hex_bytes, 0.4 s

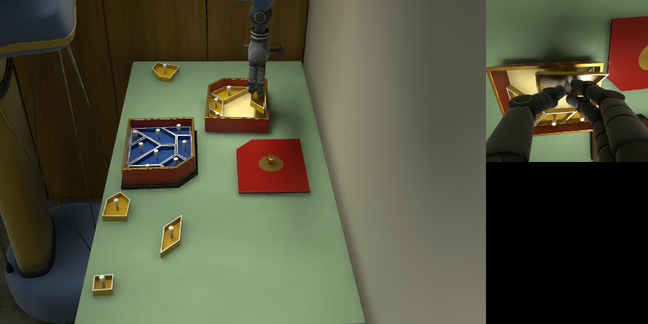R 67 1026 1694, -2 100 -7, -10 -8 -99, 3, tips 0 -14 176, 15 15 179, -15 9 177. Base. Camera 1955, 1 62 78, 100 -2 0

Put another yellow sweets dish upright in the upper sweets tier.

8007B67F87F0806789FFF800800800800800800800800800800800800
